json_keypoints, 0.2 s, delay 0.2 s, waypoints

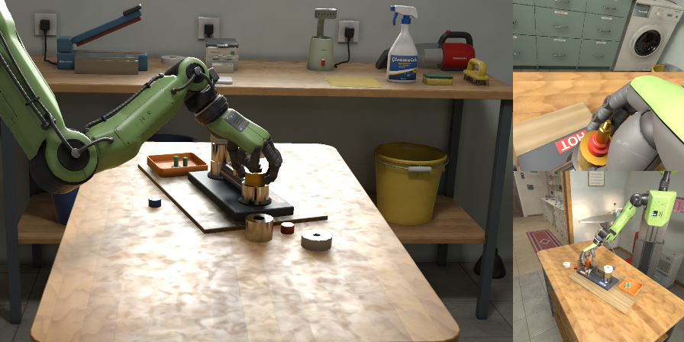R 543 -377 86, 33 13 -94, 36 -93 0, 35, tips 10 23 123, 26 71 126, 6 75 125, -10 42 56. Base. Camera -504 -1512 547, 65 70 -28, 74 -67 4
{"arm": {"points": [503.5, -391.7, 198.4, 532.8, -350.8, 86.1, 552.6, -402.4, 86.0], "thumb": [9.8, 22.9, 123.1], "index": [26.3, 71.0, 126.3], "middle": [5.9, 75.4, 125.5], "ring": [-9.9, 41.5, 55.9]}, "base": [0.0, 0.0, 0.000]}

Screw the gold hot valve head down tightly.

{"arm": {"points": [537.4, -381.4, 205.0, 523.7, -354.5, 85.1, 561.1, -401.1, 85.2], "thumb": [15.6, 22.7, 124.3], "index": [23.5, 66.8, 125.1], "middle": [6.0, 73.1, 125.6], "ring": [-9.8, 40.1, 65.8]}, "base": [-0.1, 0.0, 0.000]}
